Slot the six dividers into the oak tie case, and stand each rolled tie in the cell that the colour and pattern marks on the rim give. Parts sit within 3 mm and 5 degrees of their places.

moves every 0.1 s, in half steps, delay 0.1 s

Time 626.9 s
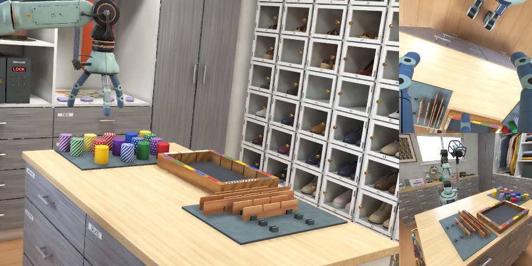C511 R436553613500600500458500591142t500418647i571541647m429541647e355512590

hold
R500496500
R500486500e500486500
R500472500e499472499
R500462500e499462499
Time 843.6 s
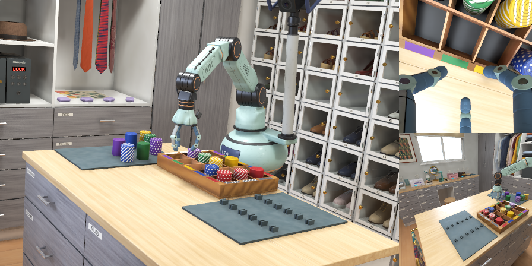C511 R490609753500600500544500410063t500460646i534520647m466520646e529516824

R409500555501492501500
R410500556501492501500
R410500556500492500500
R407500556500492500500
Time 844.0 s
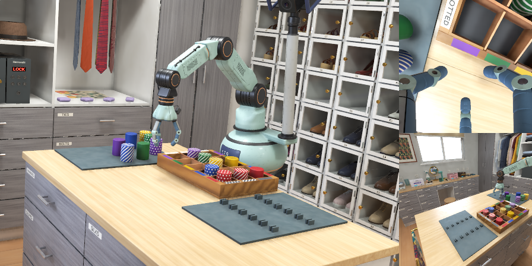C511 R470609765500600500550500413063t500460646i534520647m466520646e519516829

R407500556500492500500
R410502556500492500500
R409502557501492501500
R413504553501494501500
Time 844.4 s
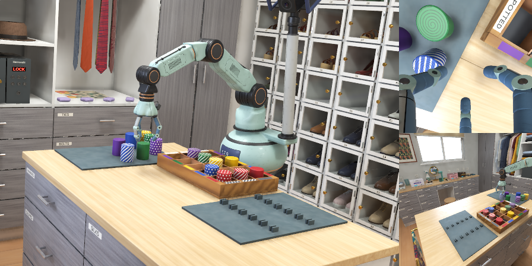C511 R449609778501600500555500416063t500460646i534520647m466520646e510520835

R420510549499494501500
R449524532
R478532515500498500500
R494522503
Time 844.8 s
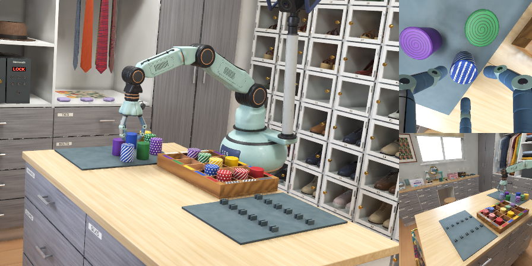C511 R435613787500600500558499419063t500460646i534520647m466520646e501526839

hold
hold
R500500500
R500504500
R500516500
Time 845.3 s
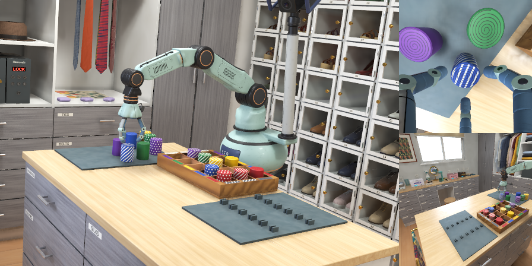C511 R435615787500600500558500419063t500460646i534520647m466520646e500528838

R500530500
R500536500
R500532500
R500520500
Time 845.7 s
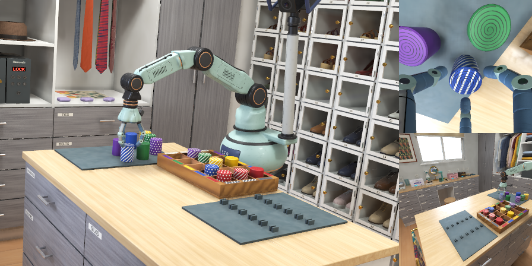C511 R435620787500600500558500419063t500460646i534520647m466520646e499530838

hold
hold
Rt500505500i495497499m504498500
hold
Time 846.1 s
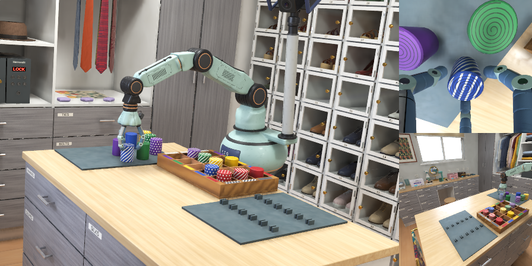C511 R435623787500600500558500419063t500460646i534520647m466520646e499531837

hold
Rt500505500i496498500m503498500
Rm503498500
Rt500504500i497498500m503498500
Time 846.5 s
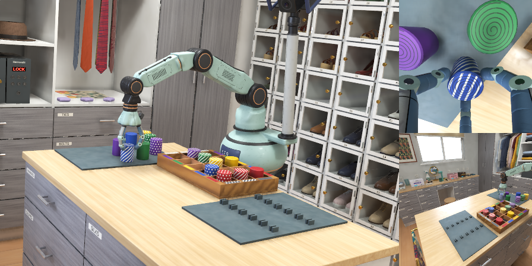C511 R435623787500600500558500419052t500466646i529517646m470517646e499531837

Rt500504499i495497499m505497499
Rt500513496i483490494m517490494
Rt500522491i473484487m527484487
Rt500523490i471483485m529483485
Ri472484485
hold
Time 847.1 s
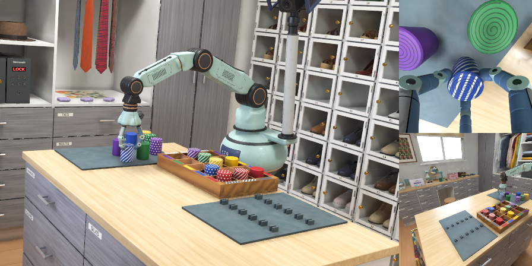C511 R435623787500600500558500419047t500469646i527515646m472516646e499531837

hold
R500472500
R500442500
R500416500
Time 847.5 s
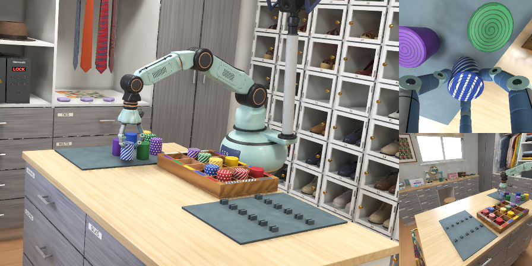C511 R435618787500600500558500419047t500469646i527516646m472517646e499530838

R507406498
R535424486501494501500
R567458472501490501500
R588480464500488500500
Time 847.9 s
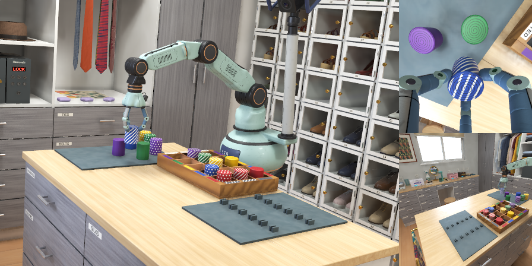C511 R440602785499600500561500420047t500469646i527516646m472517646e504522839

R596492461500486500500
R597498459501486499500
R597500459500486497500
R600500459499486499500
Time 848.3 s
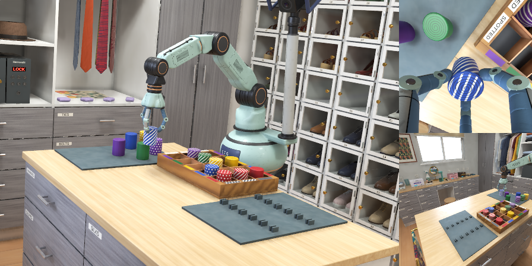C511 R461600776499600500568501427047t500469646i527516646m472517646e515512837

R602500458500484500500
R600500459500484500500
R599500461501486499500
R597498459500486497500
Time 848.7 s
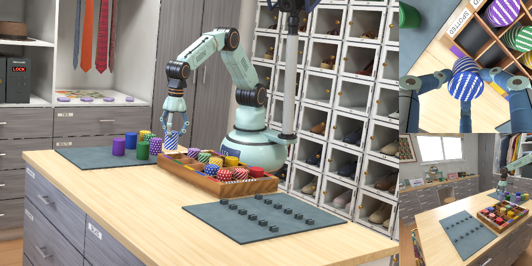C511 R483600767499600500576501436047t500469646i527516646m472517646e526506835

R597500459499486499500
R600500459500486500500t500521491i471485484
R599500461500486500500
R597500459499486499500
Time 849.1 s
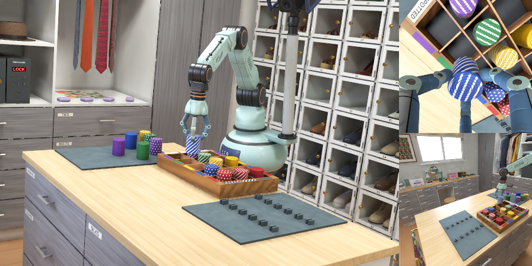C511 R505600758499600500583501444047t500469646i527516646m472516646e535504832

R597498459500486497500
R597500459501486499500i472485485
R597502459500486500500
R582512467499488499500
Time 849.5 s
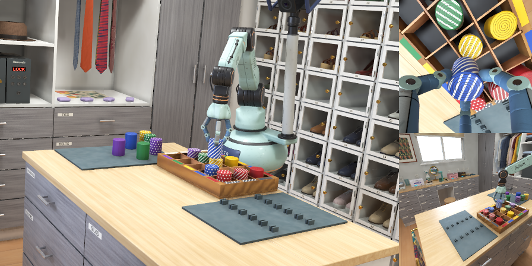C511 R527600749499600501588501453047t500469646i526516646m472516646e544504827

R563524476499490499500
R533532487
R513536495
R501524499
